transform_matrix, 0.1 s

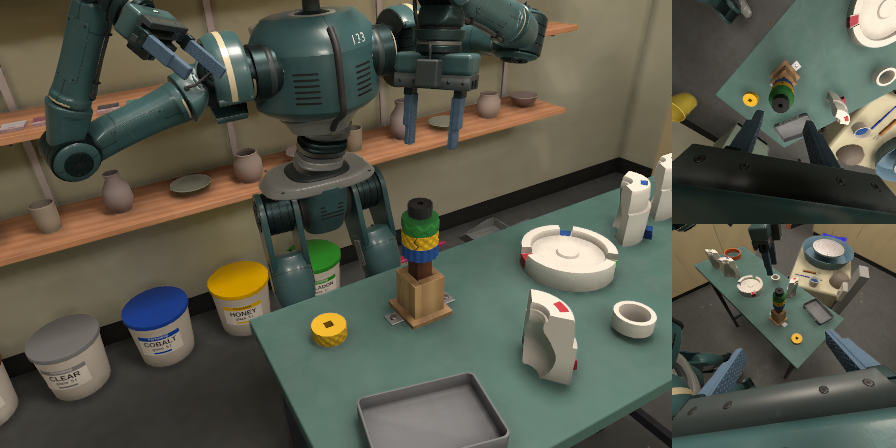R 284 -288 417, 56 54 -63, 80 -55 24, 110. L 498 -7 306, 11 -15 -98, 80 60 -1, 56. Base. Camera 1102 -405 580, -81 31 -50, 40 91 -8
right matrix: 0.218 0.799 0.560 0.284 0.636 -0.552 0.539 -0.288 0.740 0.239 -0.629 0.417; gripper: 0.110
left matrix: -0.593 0.798 0.107 0.498 0.783 0.603 -0.152 -0.007 -0.186 -0.007 -0.983 0.306; gripper: 0.056
base: 0.000 0.000 0.000

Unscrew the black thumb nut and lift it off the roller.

right matrix: 0.218 0.799 0.560 0.284 0.636 -0.551 0.540 -0.288 0.740 0.238 -0.629 0.417
left matrix: -0.548 0.836 0.031 0.508 0.834 0.549 -0.050 -0.026 -0.058 -0.002 -0.998 0.278
